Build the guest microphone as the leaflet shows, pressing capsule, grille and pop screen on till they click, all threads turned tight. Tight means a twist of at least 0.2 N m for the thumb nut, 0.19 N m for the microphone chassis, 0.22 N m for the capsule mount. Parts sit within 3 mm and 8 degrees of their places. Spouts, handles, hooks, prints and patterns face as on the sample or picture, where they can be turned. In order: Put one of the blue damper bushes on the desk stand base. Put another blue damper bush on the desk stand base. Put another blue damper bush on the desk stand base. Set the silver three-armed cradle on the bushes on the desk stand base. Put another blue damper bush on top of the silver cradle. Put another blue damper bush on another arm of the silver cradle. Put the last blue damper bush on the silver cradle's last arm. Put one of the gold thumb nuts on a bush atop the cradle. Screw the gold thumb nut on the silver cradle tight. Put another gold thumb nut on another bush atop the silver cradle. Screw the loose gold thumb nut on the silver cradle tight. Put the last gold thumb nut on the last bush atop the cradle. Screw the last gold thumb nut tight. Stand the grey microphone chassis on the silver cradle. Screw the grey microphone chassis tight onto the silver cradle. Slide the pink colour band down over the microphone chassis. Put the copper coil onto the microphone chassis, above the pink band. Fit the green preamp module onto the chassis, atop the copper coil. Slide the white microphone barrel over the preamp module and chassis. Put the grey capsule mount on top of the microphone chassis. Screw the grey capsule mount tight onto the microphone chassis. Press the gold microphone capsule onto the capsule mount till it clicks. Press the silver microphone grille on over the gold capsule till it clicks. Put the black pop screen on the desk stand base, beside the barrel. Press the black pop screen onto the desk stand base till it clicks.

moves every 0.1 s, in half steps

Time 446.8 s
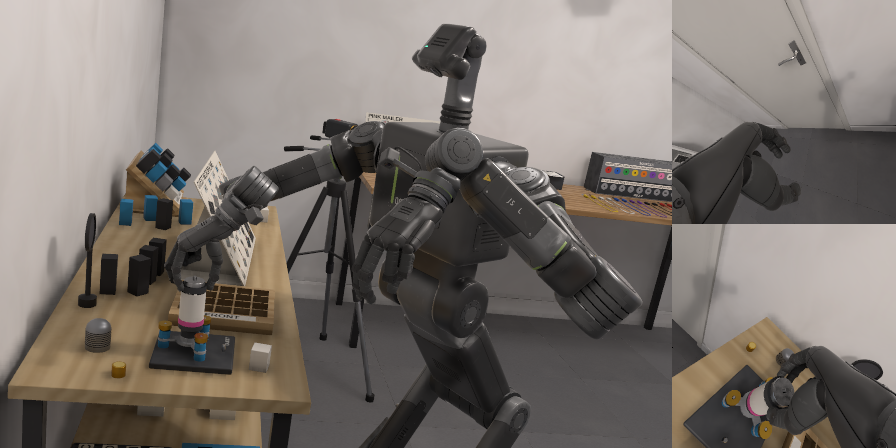C515 R450632586500600500405500469042t516516625i524573626m506573625r490543556l478542551e463606670 L530589495499600500568500573044t515483624i524424625m506423625r490460566l479461559e612584502

R502500501501452498500t500499500i500501500m500502500
R501500503501428498500t500498500i500502500
R501498503500408500500t500498500i500503500m500502500
R501498503500400500500t499497500i500506500m500505500r500500503l500499503
R501498503498400499500t499499500m501505500r500499504
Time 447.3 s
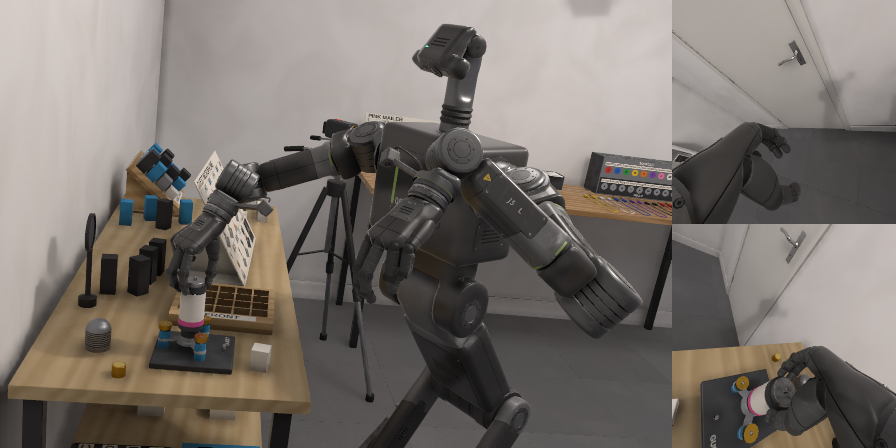C515 R451632586500600501437501423048t516514625i524576626m505576625r490543556l478542551e461601683 L530589496499600500568500573044t515483624i524424625m506423625r490460566l479461559e612584502

R501496503498406499500t499500500m501503500r500498507l501498506
R502496501498410499500t499501500l501499503
R502498501498412499500r500501503l500500503
R502498501498412499500t500501500r500500502l500500502
R501498503500408500500r500500502
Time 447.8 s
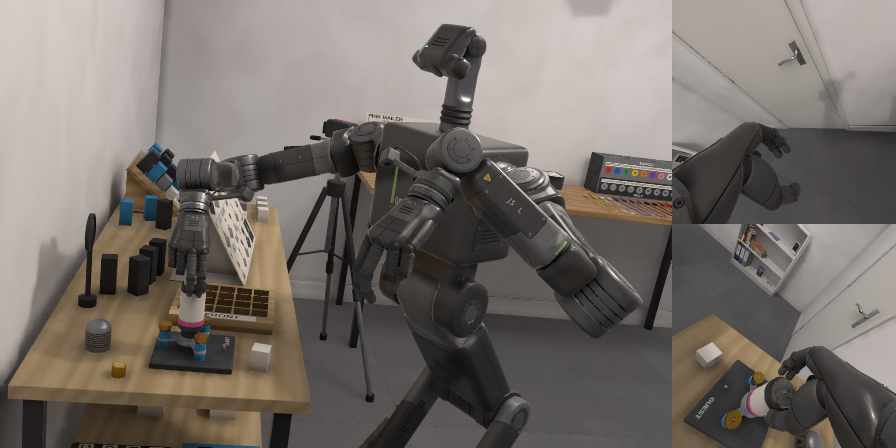C515 R451632586500600501521500402052t515513625i524580626m506580625r490541564l478540557e460597683 L530589496499600500568500573044t515483624i524424625m506423625r490460566l479461559e612584502

R501498503500400500500r500499502
R502498501500396500500l501500501
R504498501498398499500
R504498501498414499500l501499501
R501496503499438502500
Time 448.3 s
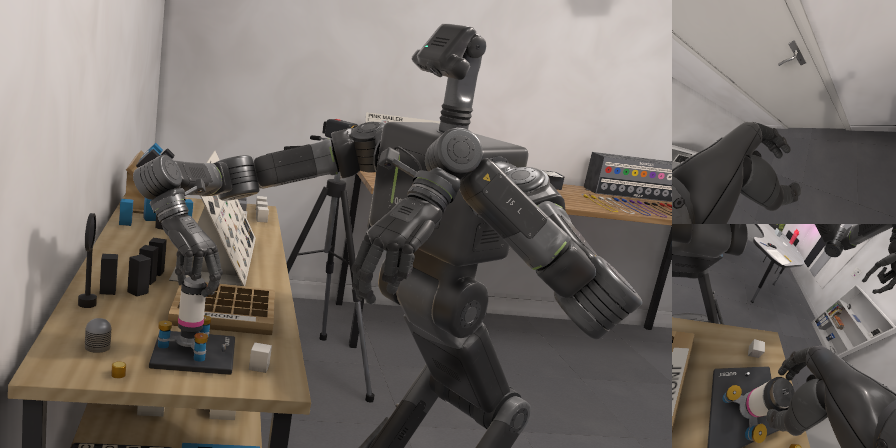C515 R451633586501600500588499452052t515514625i524580626m506580625r490540566l479540559e458595664 L530589495499600500568500573044t515483624i524424625m506423625r490460566l479461559e612584502

R501496503499466502500
hold
hold
Rt499502500
R501500503500500500500t499500500i500497500m500497500
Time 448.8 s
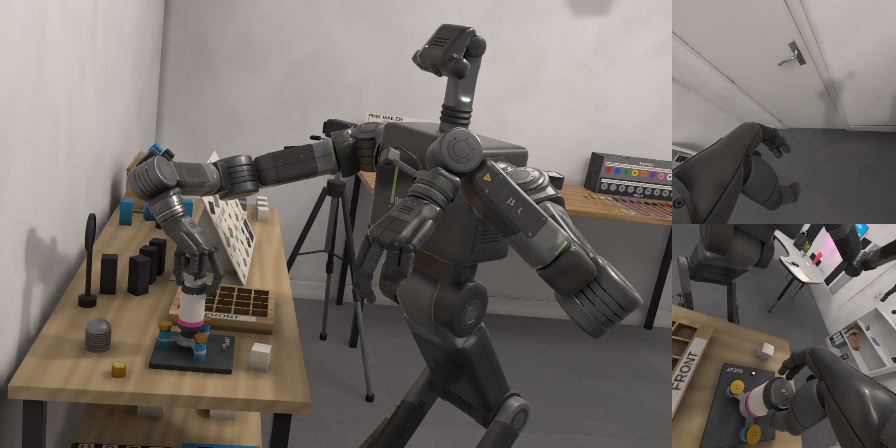C515 R451632586500600500594500466052t515513625i524580626m506580625r490540566l479539559e458594660 L530589496499600500568500573044t515483624i524424625m506423625r490460566l479461559e612584502

R501498503500494500500i500494500m500495500
R501498503500490500500m500495500
R500498500500492500500i500494500m500495500
Rt500504500i499498500m500499500
R501498503t501512499i499495499m500496499r500500498l500500499
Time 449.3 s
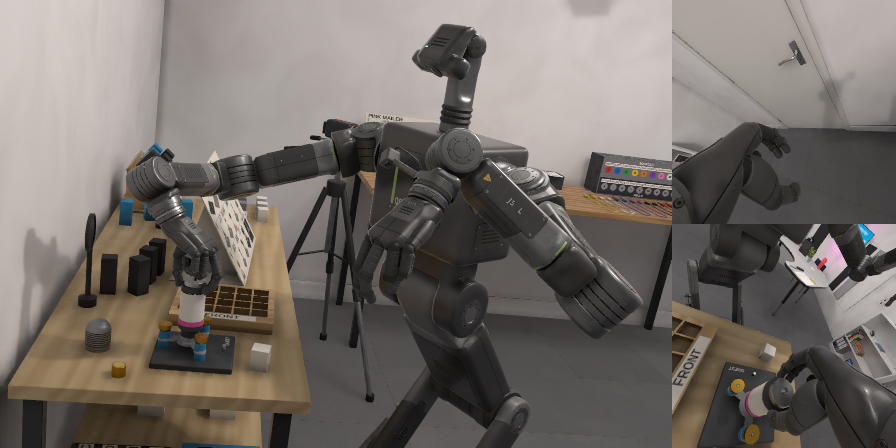C515 R451632586500600500596500471045t515514625i524572626m506574625r490540566l479539559e458593658 L530589495499600500568500573044t515483624i524424625m506423625r490460566l479461559e612584502

R500498504500504500500t501520497i499492498m500493498r500500497l500500497e497494507
R501498503500522500500t502523495i499490497m500491497l501500497
R502498501500546500500i499490498r500500497l501501497
R501498503500576500500t503523495i499488497m499490497r500500497
R501498503499598502500l500500498
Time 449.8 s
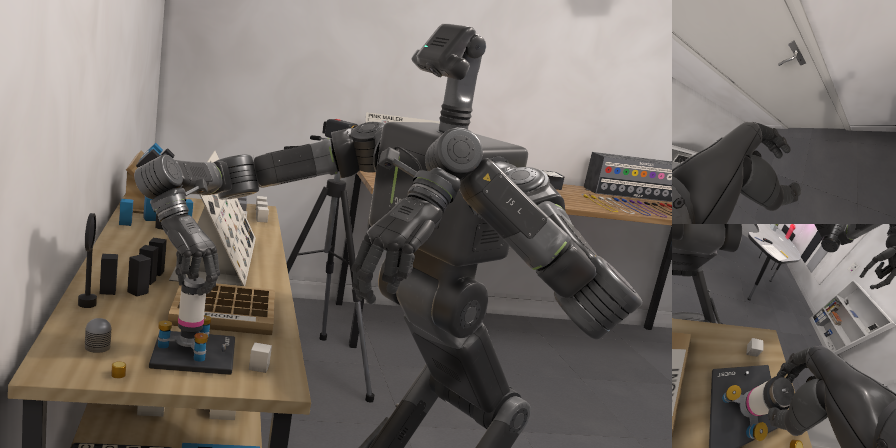C515 R451633586500600501577500436040t514517624i524571625m506571625r490540561l479540555e458595666 L530589496499600500568500573044t515483624i524424625m506423625r490460566l479461559e612584502

R501498503499608502500r500500497l500500498
R501496503498608499500l500500498
R501498503498604499500e507496569
R501498503500598500500r500501498l500501498
R502496501500592500500
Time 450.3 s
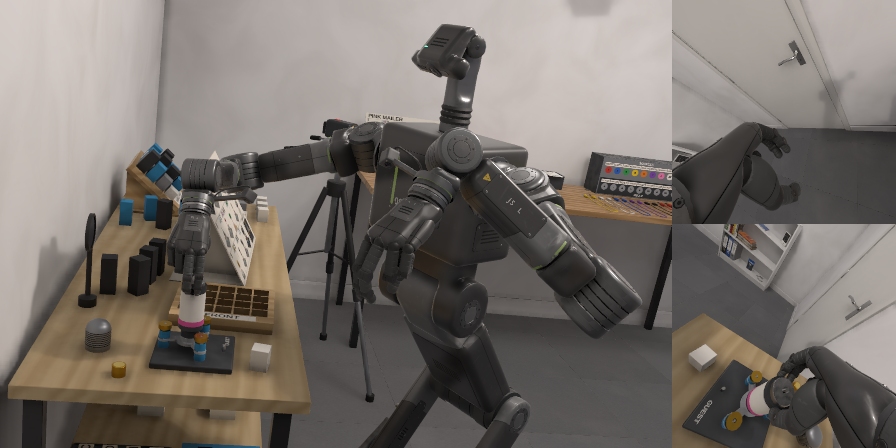C515 R450633586500600501505501400040t514517624i524571625m506572625r490540558l479540553e459596685 L530589496499600500568500573044t515483624i524424625m506423625r490460566l479461559e612584502

R502498501500592500500
R503498503500598500500t505522496r500501499l500501499
R503498503499604502500
R502498501499610502500
R502498501500608500500i498487497r500501499
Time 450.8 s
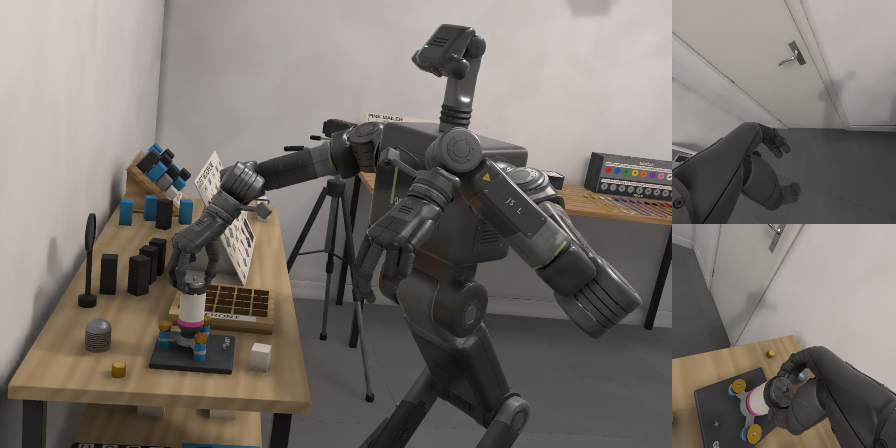C515 R450633586500600499420500440040t515517624i524572625m506572625r490542557l478542551e461601681 L530589496499600500568500573044t515483624i524424625m506423625r490460566l479461559e612584502

R504498501502592501500
R504498501502568501500
R504496501502538501500
hold
hold
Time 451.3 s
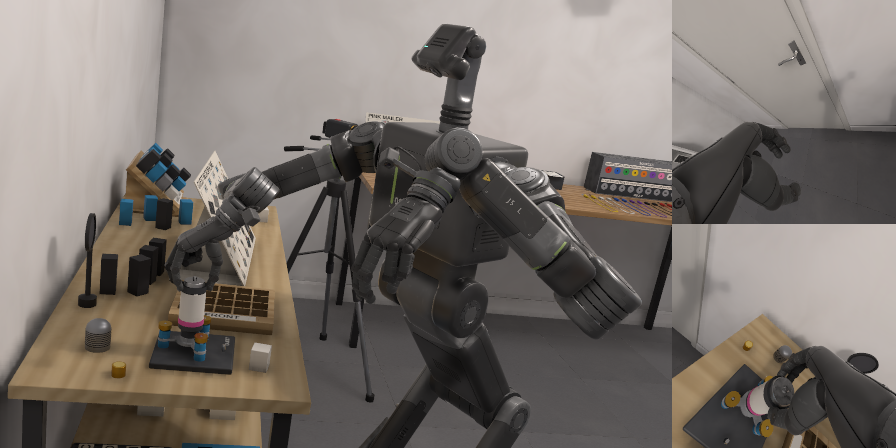C515 R450633587500600500403500478040t515517624i524572625m506572625r490542556l478542551e462605668 L530589496499600500568500573044t515483624i524424625m506423625r490460566l479461559e612584502

hold
R503498499500494500500t501511499i499493499m500495499
R503498499500486500500t499500500i500499500m500499500
R503498499500470500500t500499500i500501500m500501500
R502498501500450500500t500499500i500502500m500502500
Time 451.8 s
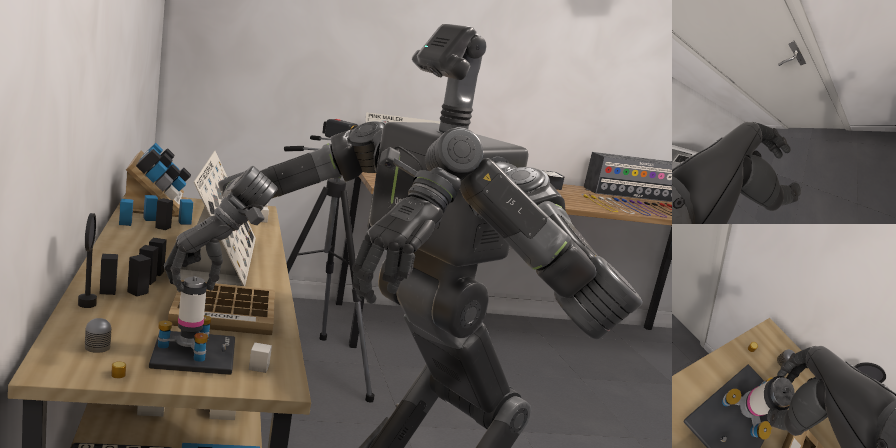C515 R450633586500600500407500464044t514515624i523574625m505574625r490542556l478542551e462605671 L530589496499600500568500573044t515483624i524424625m506423625r490460566l479461559e612584502

R502498501500426500500t501499500i500502500m500502500e492478563
R502498501500406500500t500498500i500503500m500502500
R504498501500398500500t500498500i500505500m501505500r500500503l500499503
R501498503500398500500t500499500r500499504
R499496504498404499500m501503500r500498507l501498506
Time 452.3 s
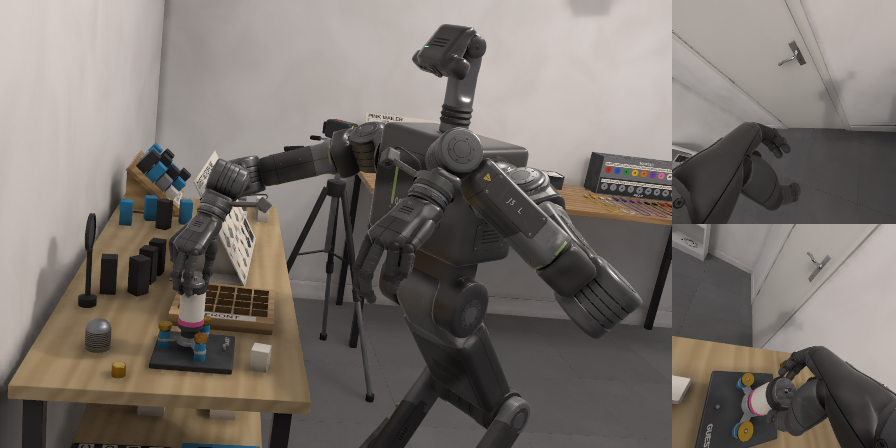C515 R451633586500600501457501410051t515513624i523579625m506579625r490542559l478541553e460598685 L530589496499600500568500573044t515483624i524424625m506423625r490460566l479461559e612584502

R499496502498410499500
R500496500498412499500r500500503l500500503
R500498500500412500500r500500502l500500502
R501498503500408500500t500501500r500500502
R503498503500402500500
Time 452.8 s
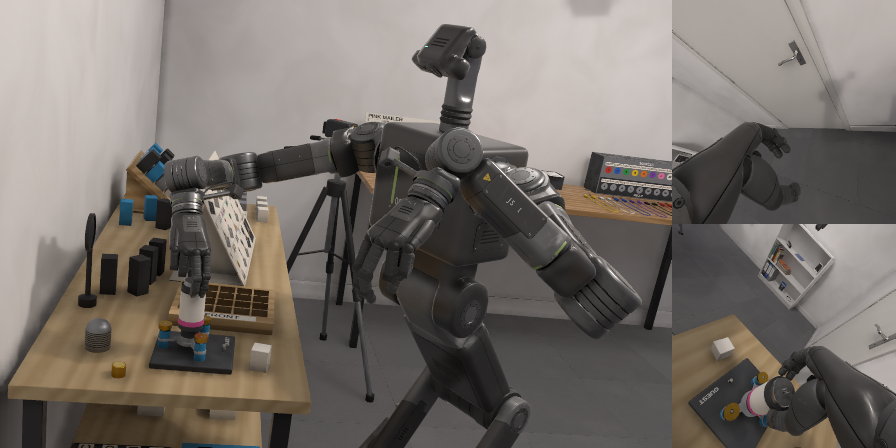C515 R451633586500600501543501410051t515514624i523579625m506580625r490540565l478539559e459596681 L530589496499600500568500573044t515483624i524424625m506423625r490460566l479461559e612584502

R504498501498396499500r500500501l500500501
R504498501498396499500
R504498501500412500500
R501496503499436502500
R501496503499466502500
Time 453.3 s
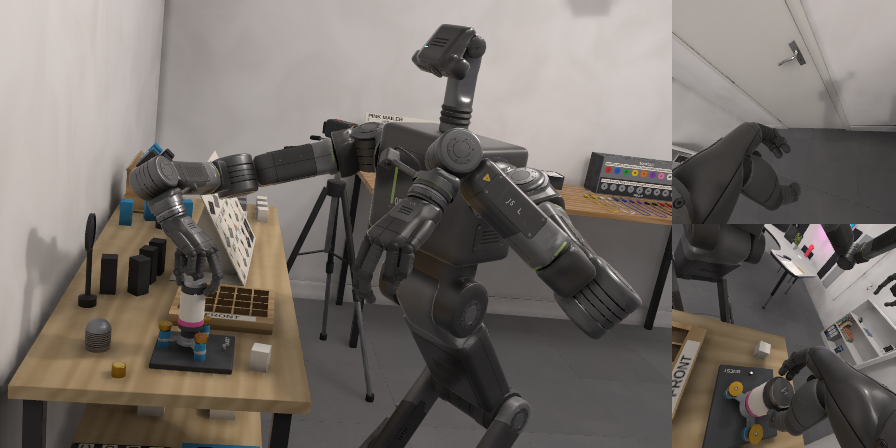C515 R451632586500600499593500462052t515513625i523579625m506580625r490540566l478539559e458593662 L530589495499600500568500573044t515483624i524424625m506423625r490460566l479461559e612584502

R501498503500486500500
hold
hold
R501500503501496503500i500497500m500497500
R501498503499490502500t500501500i500495500m500495500
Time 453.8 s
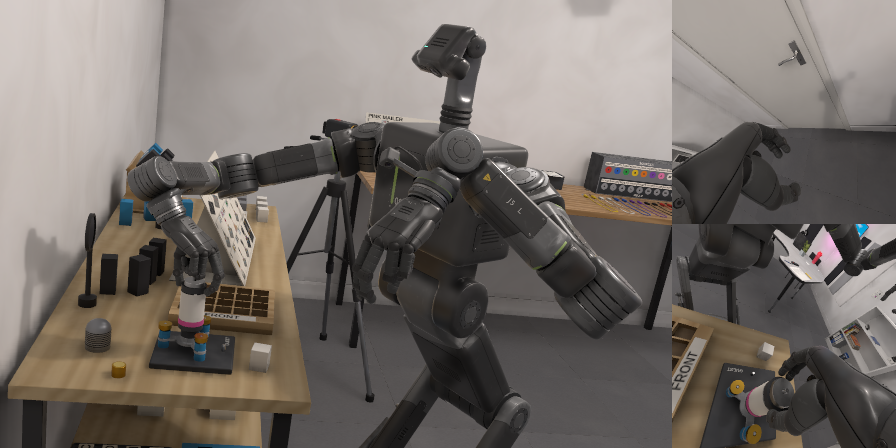C515 R451633586500600500594500467050t515513625i523578625m506578625r490540566l478539559e458593660 L530589496499600500568500573044t515483624i524424625m506423625r490460566l479461559e612584502

R501498503500492500500i500495500m500495500
Rt500500499i500495500m500495500
Rt500504500i500499500m500499500
R501498503500504500500t501511499i500497499m500497499r500500499l501500499
R501498503500522500500t501520497i499493498m500493497r500500497l501500497e497498525
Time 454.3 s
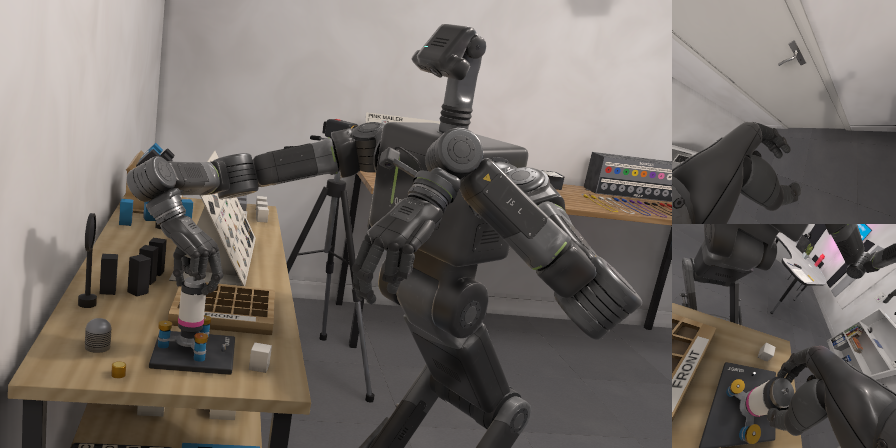C515 R451633586500600500594500467042t515516624i523572625m506573625r490540565l479539559e458593659 L530589496499600500568500573044t515483624i524424625m506423625r490460566l479461559e612584502

R501498503500546500500t502523496i499491498m500491497
R501498503500576500500r500500497l501500497
R502498501499598502500t503522496i499490499m499490498r500500497
R501498503499608502500i499490498l500500498
R501498503498610499500r500500497l500500498
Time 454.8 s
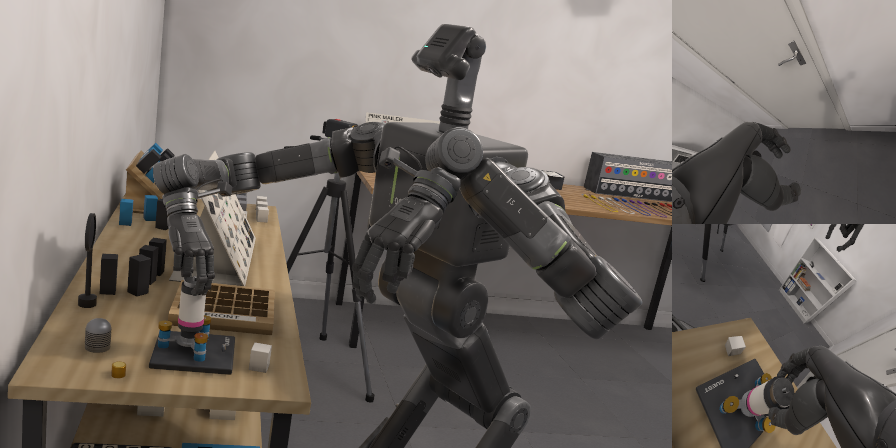C515 R451633586499600501554501416040t514517624i523572625m506572625r491540561l479539555e458595677 L530589496499600500568500573044t515483624i524424625m506423625r490460566l479461559e612584502

R501498503498604499500l500500498
R502498501498596499500r499501497l500501498
R502498501500592500500
R502498501500592500500
R501500503499598502500t504522495r500501499l500501499
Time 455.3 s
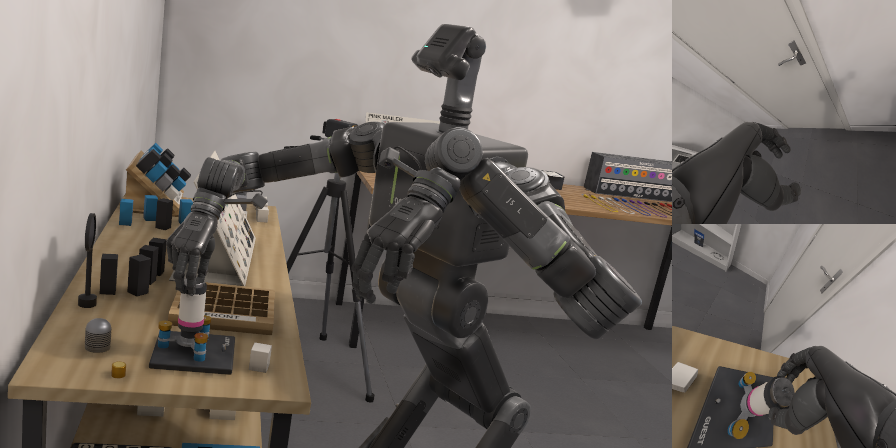C515 R450633586501600501471501404040t513518624i523572625m506572625r490541557l479540552e460596687 L530589496499600500568500573044t515483624i524424625m506423625r490460566l479461559e612584502

R501500503499604502500
R502498501500608500500e502524436
R502498501500610500500i499489498r500501499l500501499
R502498501502592501500
R502498501502568501500
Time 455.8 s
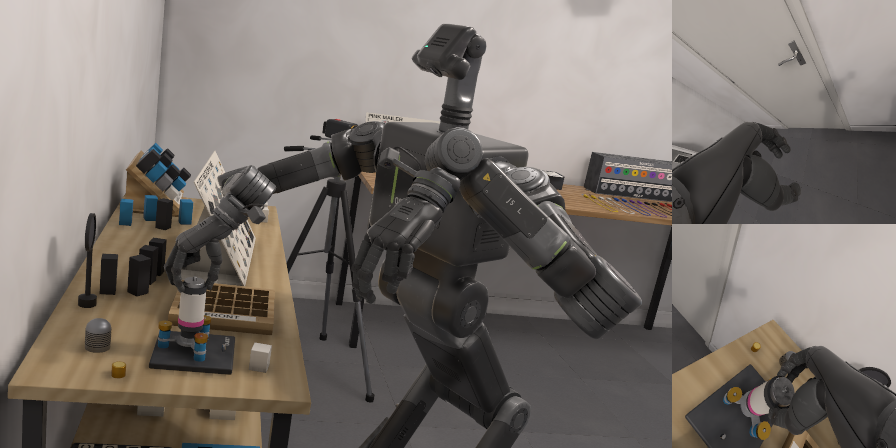C515 R450633586500600500405500468039t514518624i524572625m505572625r490542556l478542551e461602673 L530589496499600500568500573044t515483624i524424625m506423625r490460566l479461559e612584502

R502498501502538501500
hold
hold
R502498501500494500500t503516497i499491498m500492497
R502498501500486500500t501505499i500497499m500497499
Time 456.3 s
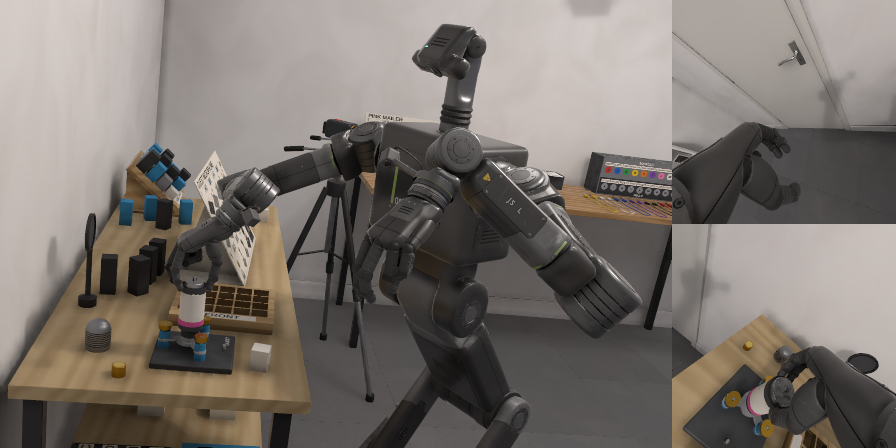C515 R450633586500600500403500476040t514518624i523572625m505573625r490542556l478542551e462604668 L530589496499600500568500573044t515483624i524424625m506423625r490460566l479461559e612584502

R502498501500470500500t500499500i500501500m500501500
R502498501500452500500t499499500i500501500
R502498501500424500500t500499500i500502500m500502500e491476565
R502498501500404500500t500498500i500502500m500502500
R503498503500398500500t500496500i500505500m500505500r500499502l500499501
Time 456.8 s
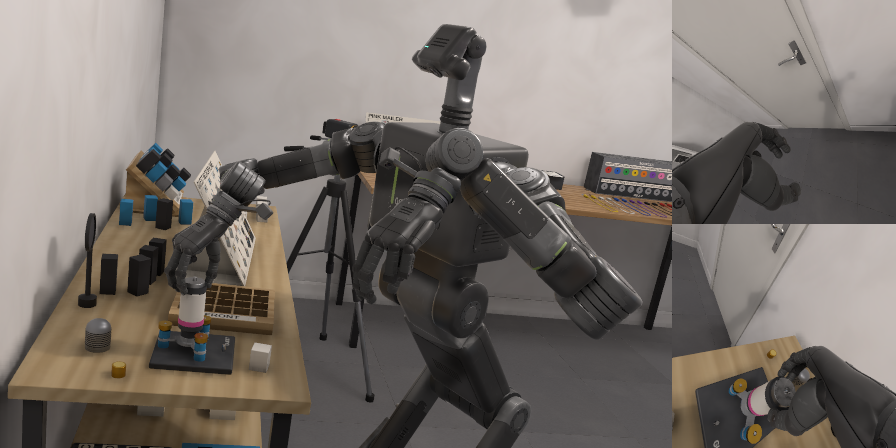C515 R451633586500600501427500431045t514515624i524575625m505576625r490542556l478542551e460599680 L530589496499600500568500573044t515483624i524424625m506423625r490460566l479461559e612584502

R501498503498398499500t501498500m501505500r500497503
R499496502498402499500m501503500r500499506l500499504
R499496502498408499500t501501500r500499504l501497505
R499498502498412499500r500500503l501498505
R499498502500410500500r500500502l501499504
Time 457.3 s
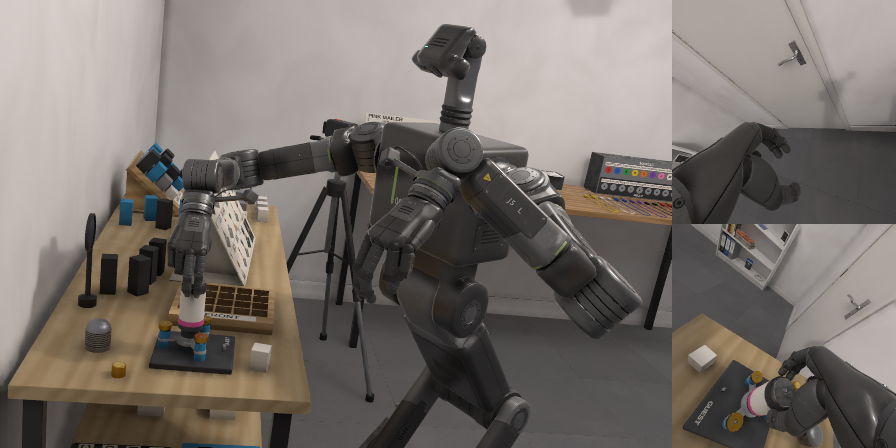C515 R451633586500600500511500401051t515514624i524579625m506580625r490540562l478539557e459594686 L530589496499600500568500573044t515483624i524424625m506423625r490460566l479461559e612584502

R502498501500406500500r500500502
R504498501500400500500r500500502
R504498501498394499500r500500502l500500501
R504496501498394499500r500500502l500500501
R504496501500414500500
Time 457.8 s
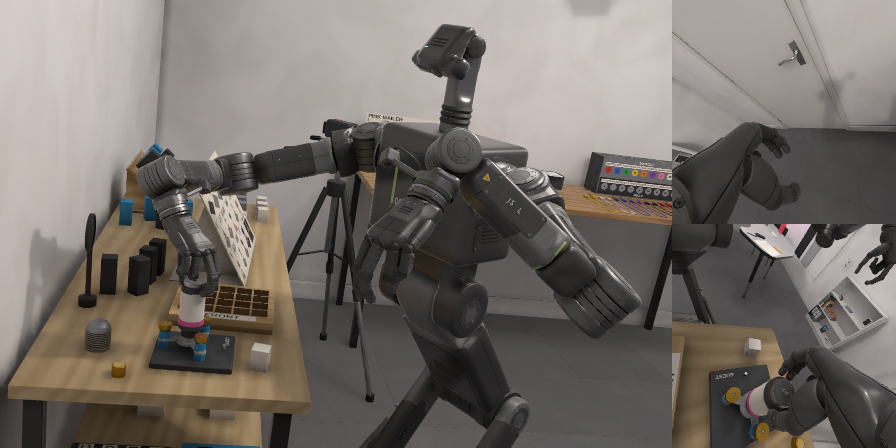C515 R451633586501600500584499446051t515514624i524579625m506580625r490540565l479539559e457594669 L530589496499600500568500573044t515483624i524424625m506423625r490460566l479461559e612584502

R501496503499436502500
R501498503499464502500
hold
R500500504502498501500
Rt499502500
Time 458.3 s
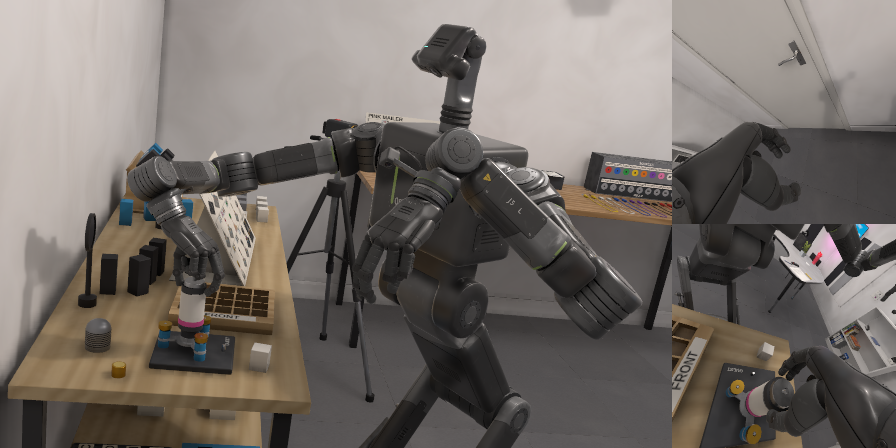C515 R451633586500600500594500466052t515513624i524579625m506580625r490540566l479539559e457592660 L530589496499600500568500573044t515483624i524424625m506423625r490460566l479461559e612584502

hold
R502498501500500500500t500501500i500497500m500497500
R502498501500494500500i500495500m500495500
R501498503500490500500i500495500m500495500
R501498503500492500500i500495500m500495500
Rt500504500i500499500m500499500
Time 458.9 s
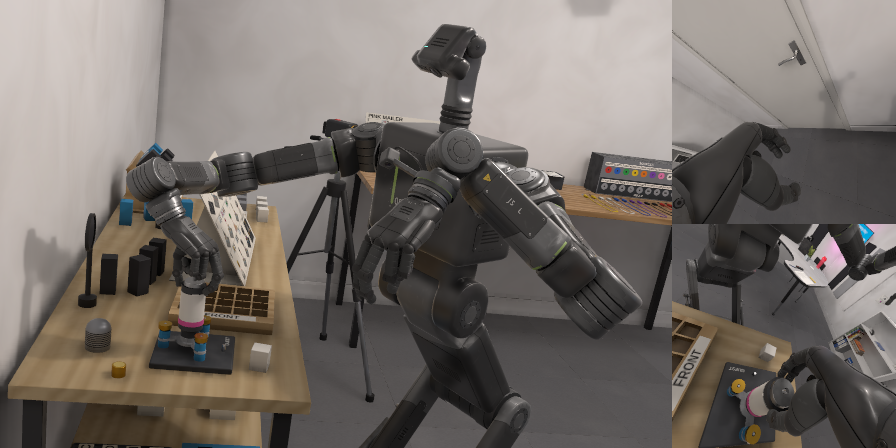C515 R451633586500600500595500470046t515513624i524574625m506575625r490540566l479539559e458592659 L530589496499600500568500573044t515483624i524424625m506423625r490460566l479461559e612584502

Rt501511499i500498500m500497499r500500498l500500498
R501498503499504502500t501519497i499495499m500494498r500500497l501500497
R502498501500522500500t502522496i499492498m500492497r500500497e497498523
R502498501500546500500r500500497l501501497
R502498501500576500500t502523495i499490498m500490497r500500497
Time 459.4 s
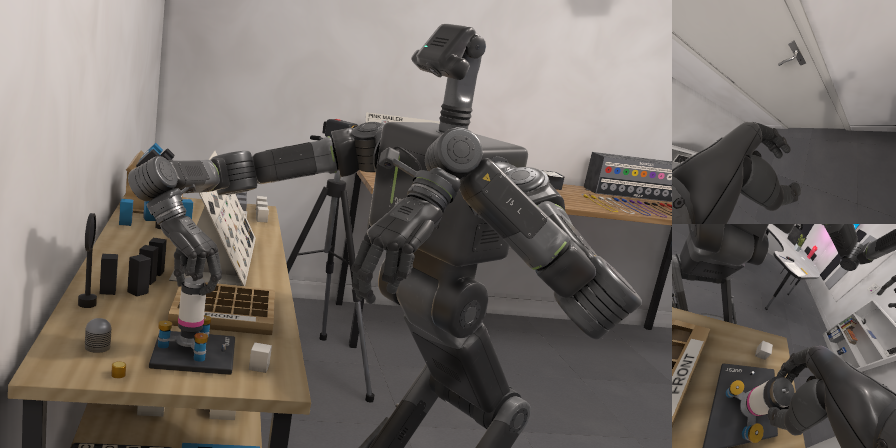C515 R451633586500600501590500456040t515517624i524572625m506572624r490540562l479539556e457592663 L530589496499600500568500573044t515483624i524424625m506423625r490460566l479461559e612584502

R502498501497600501500r500500497l500500498
R501498503497608501500r500500497l500500498
R501498503498606499500l500500498
R500498500498602499500
R502498501500596500500r500501498l500501498e504492545
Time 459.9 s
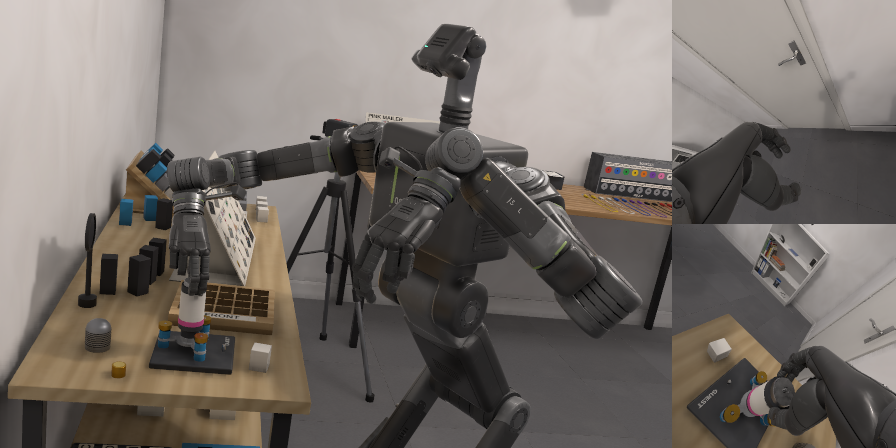C515 R451633586500600500521500402040t514517624i524572625m506572625r490540558l479540553e459594684 L530589496499600500568500573044t515483624i524424625m506423625r490460566l479461559e612584502

R502498501500592500500
R502498501500590500500
R501498503500596500500t504522496r499501499l500501499
R502498501499602502500
R501498503501610503500
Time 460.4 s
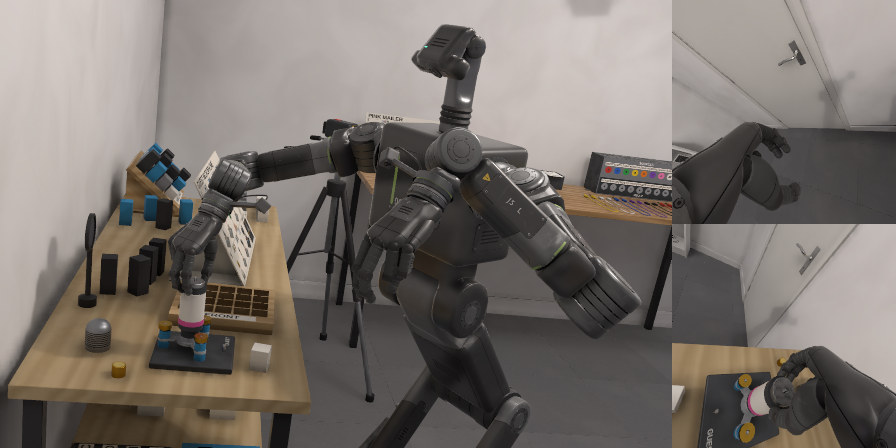C515 R450633586501600500441500419040t514518624i524572625m506573625r490541556l478541551e459596684 L530589496499600500568500573044t515483624i524424625m506423625r490460566l479461559e611584502

R501498503502608501500t504522496i499489498r500502499
R502498501500594500500
R502498501502568501500
R502498501502538501500
hold
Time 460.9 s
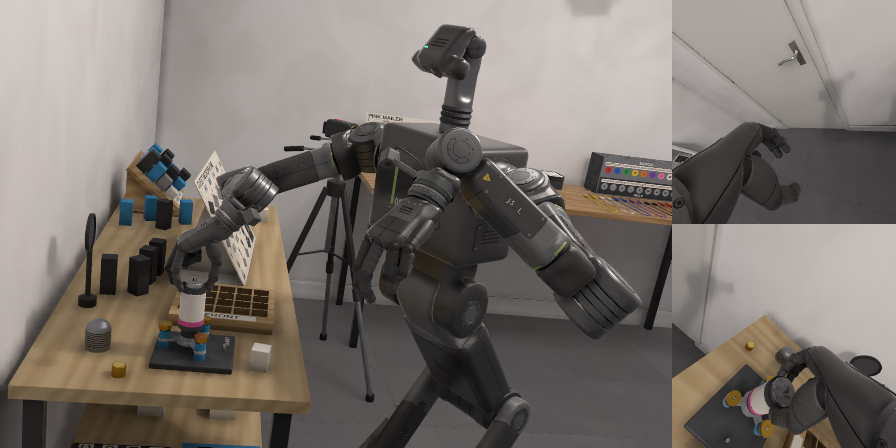C515 R450633586500600499403500476040t514518624i524572625m506573625r490543555l478542551e461602669 L530589496499600500568500573044t515483624i524424625m506423625r490460566l479461559e611584502

hold
Rt505522495
Rt504516497i499492498m500492498
R502498501502494501500t501506499i500497499m500497499
R502498501502486501500t499500500i500501500m500501500e496490511
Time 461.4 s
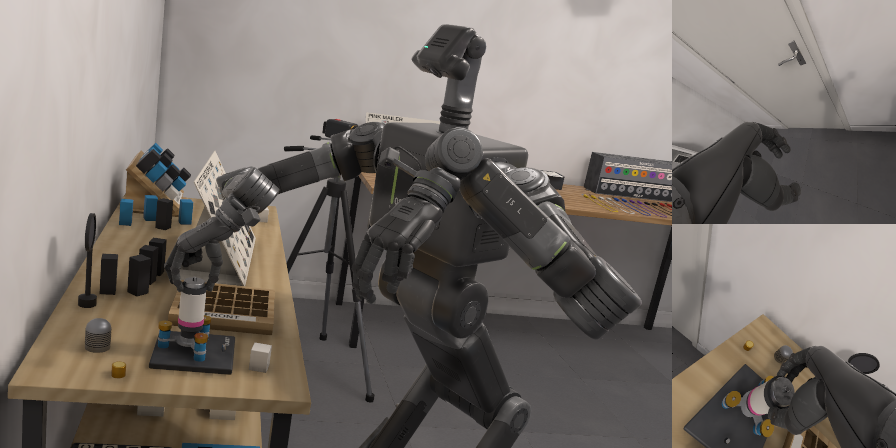C515 R450633586500600500403500476041t515517624i524573625m506573625r490543555l478542551e461602669 L530589496499600500568500573044t515483624i524424625m506423625r490460566l479461559e611584502

R502498501502468501500t499499500i500501500m500501500
R502498501500450500500t500498500i500502500m500502500
R502498501500422500500t500498500i500502500m500502500
R501500503500400500500t500496500i500505500m500504500r500499501l500499501
R500498504500394500500t501498500r500499502
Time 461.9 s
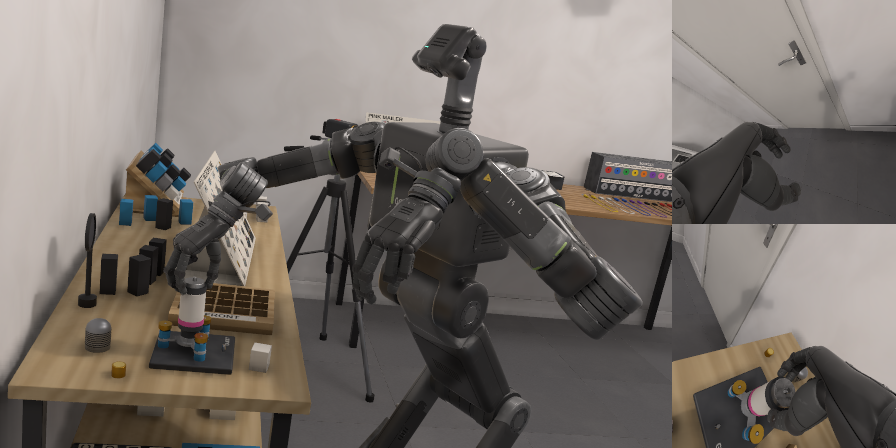C515 R451633586500600501423500437047t514515624i524575625m506576625r490543556l478542551e459598681 L530589495499600500568500573044t515483624i524424625m506423625r490460566l479461559e612584502

R500498504498396499500t501500500r500499505l500499504
R499496502498404499500r500499504l501499504
R500498500498408499500r500499506l501499506
R500498500498408499500r500499505
R502498501500408500500r500499504l500500504
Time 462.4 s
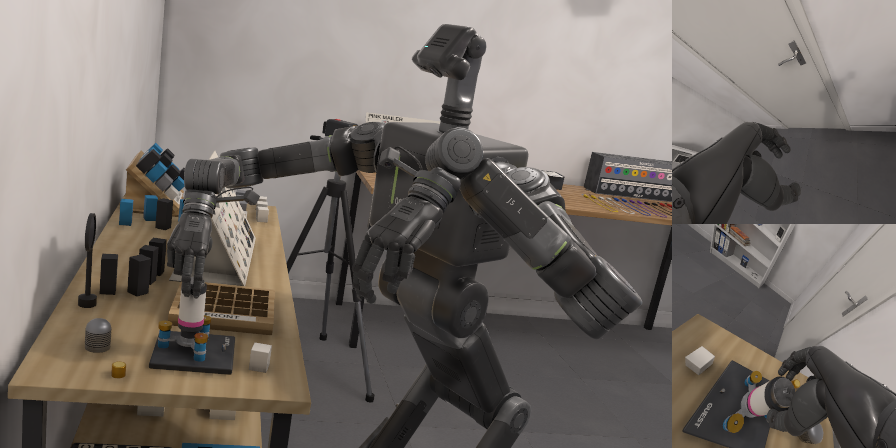C515 R451633586500600500508500400051t515514624i524579625m506579625r490541564l479539558e458593686 L530589496499600500568500573044t515483624i524424625m506423625r490460566l479461559e612584502

R501498503500402500500r500500502l500500502
R503498503500396500500r500500501
R504498501498390499500r500500501
R504496501498392499500e496482403
R504498501500408500500
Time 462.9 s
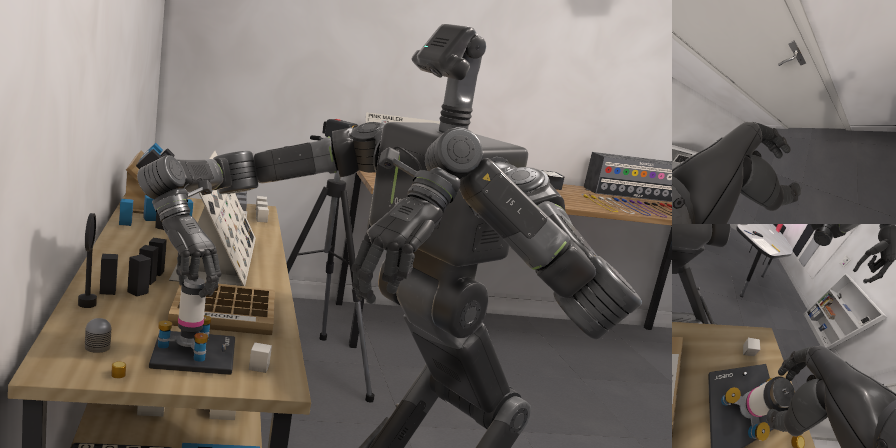C515 R451633586501600500584499446051t515513624i524579625m506579625r490540566l478539560e457592667 L530589496499600500568500573044t515483624i524424625m506423625r490460566l479461559e612584502

R501496503499432502500
R503498503501462503500t500501500
R500498504
hold
hold
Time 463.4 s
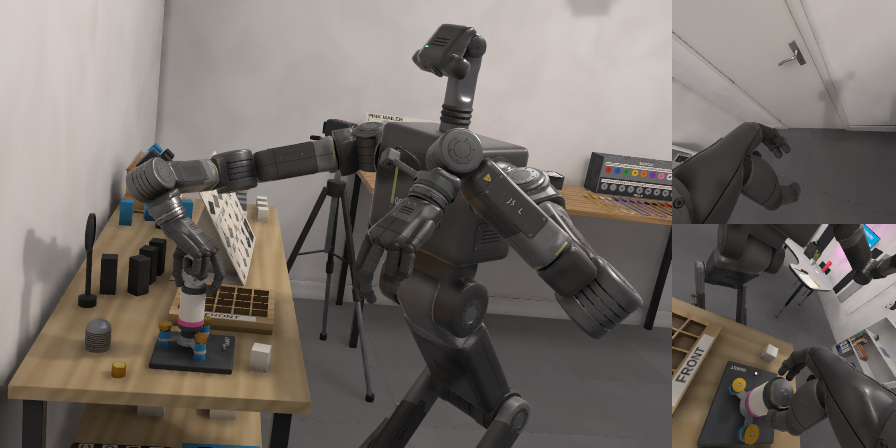C515 R451633586500600500597500475051t515514624i524579625m506579625r490540566l478539560e457590658 L530589496499600500568500573044t515483624i524424625m506423625r490460566l479461559e612584502

hold
hold
R501498503500494500500t500505500i499495500m500495500
R501498503500490500500
R501498503500492500500t500500499i500495500m500495500
Rt500501500i500501500m501500500
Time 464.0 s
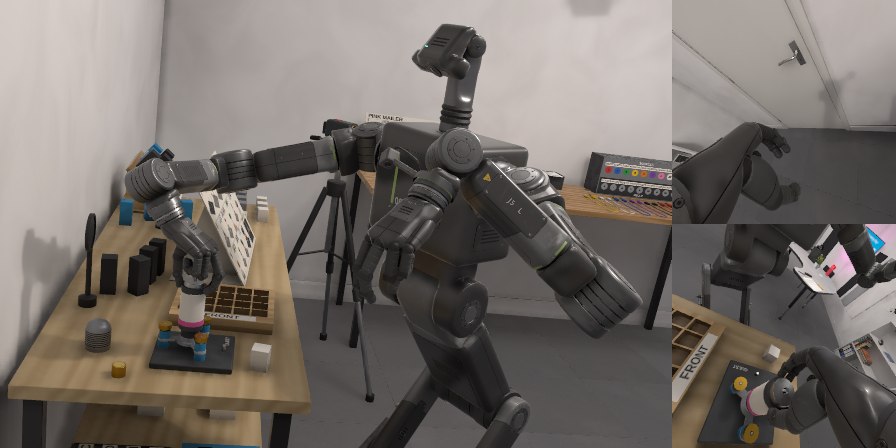C515 R451633586500600500598500479044t515516624i524574625m506575625r490540566l478539560e457589657 L530589496499600500568500573044t515483624i524424625m506423625r490460566l479461559e612584502

Rt500510499i500497500m500497499r500500499l501500499
R502498501500504500500t501518497i499494499m500493498r500500497l501500497
R502498501498520499500t501523495i499491498m499491497
R502498501498544499500r500500497l501500497
R502498501500572500500t501523495i499490498m500489497r500500497
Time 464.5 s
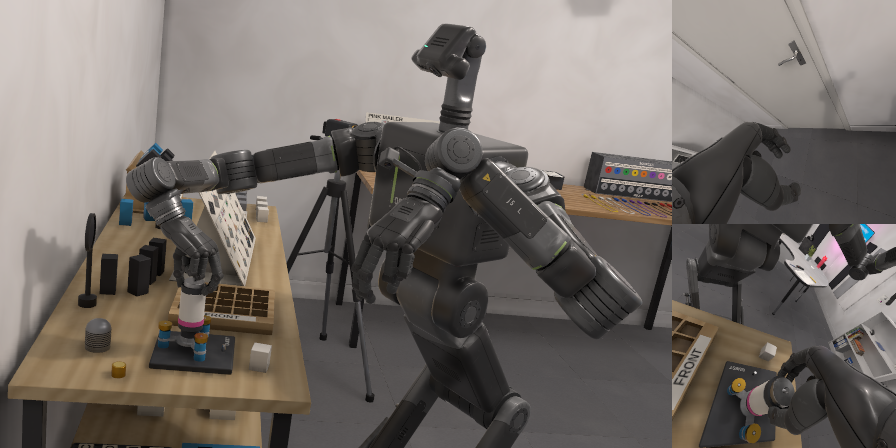C515 R451633586500600500594500465040t515518624i523573625m506574625r490540563l479539557e457591661 L530589496499600500568500573044t515483624i524424625m506423625r490460566l479461559e612584502

R502498501500594500500r500500497l500500498e498512590
R502498501498604499500r500500497l500500498
R502498501498604499500t502522495r500500497l500500498
R500498500498598499500
R500498500500594500500t504522495r500501498l500501498
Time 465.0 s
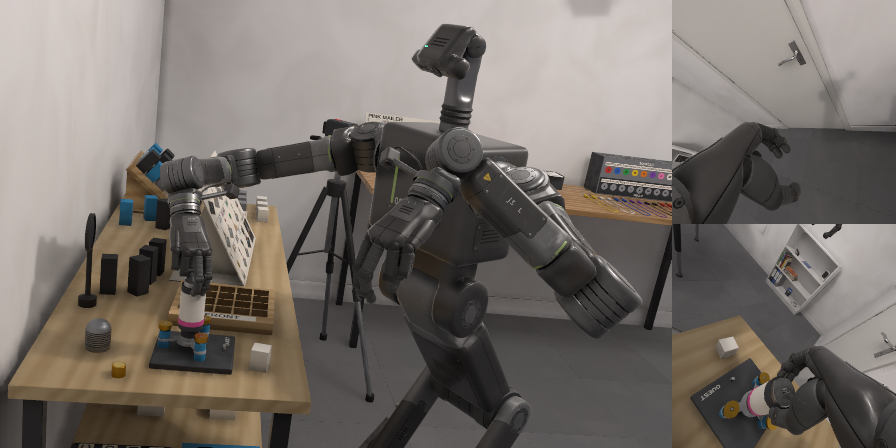C515 R451633586500600500534500406040t514518624i524572625m507574625r491540559l479539553e458593682 L530589496499600500568500573044t515483624i524424625m506423625r490460566l479461559e612584502

R500498500500588500500
R502498501498584499500
R501498503498582499500r499501499l500501499
R501498503500586500500
R502498501500594500500
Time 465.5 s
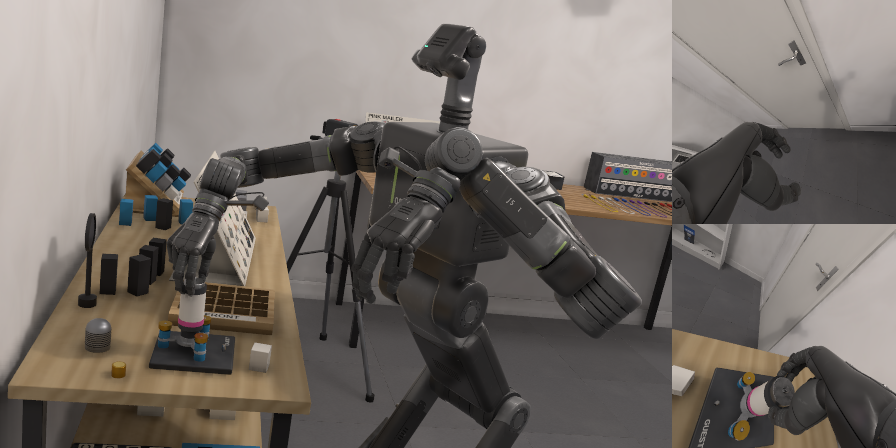C515 R450633586500600500467500406040t515518624i524572625m507574625r490541557l478541552e459594687 L530589496499600500568500573044t515483624i524424625m506423625r490460566l479461559e612584502

R502498501500600500500m499489497r500501499e497520447
R501498503501604498500
R501498503503602499500
R501498503502586501500
R501498503502566501500
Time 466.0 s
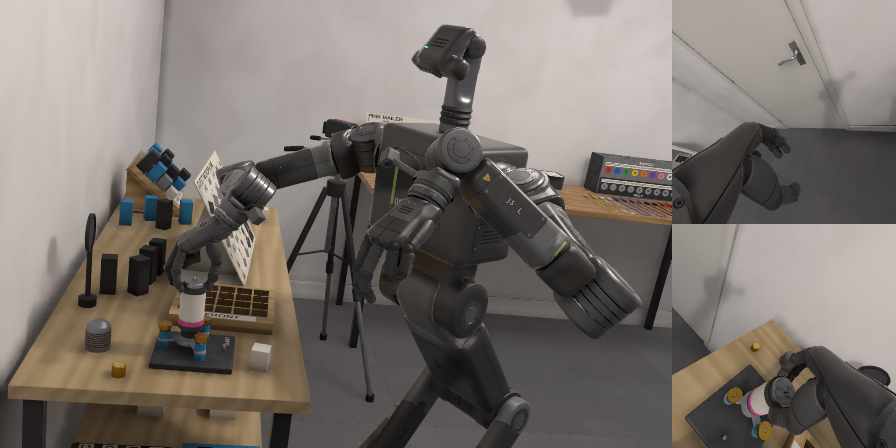C515 R450633586500600499405500470040t514518624i524573625m506574625r490542556l478541551e460600671 L530589496499600500568500573044t515483624i524424625m506423625r490460566l479461559e611584502

R501498503502536501500
R501498503503514499500
hold
hold
R501498503500494500500t503516497i499492499m500492498r500501500
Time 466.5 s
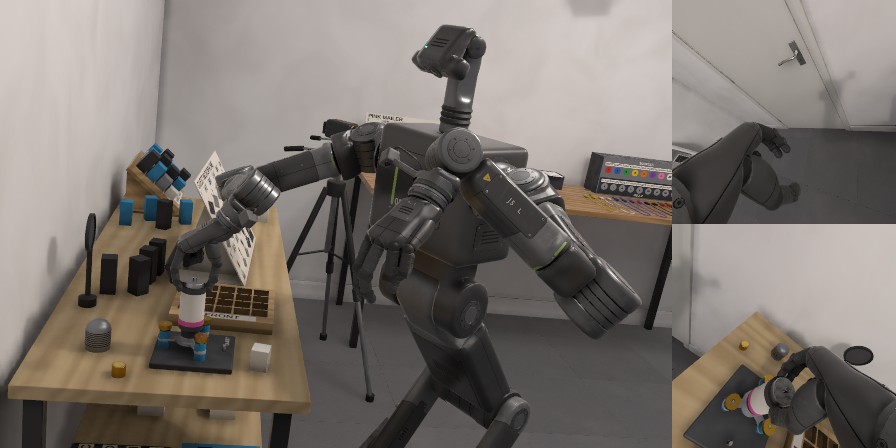C515 R450633586500600500401500486040t515518624i524573625m506574625r490542556l478541551e460601666 L530589496499600500568500573044t515483624i524424625m506423625r490460566l479461559e611584502

R501498503500486500500t501506499i500497499m500497499r500501500
R502498501500472500500t500499500i500501500m500501500r500499500e494486526
R502498501500454500500t499499500i500501500r500499500
R502498501500426500500t499499500i500502500m500502500
R503500503500406500500t499498500i500502500m500502500
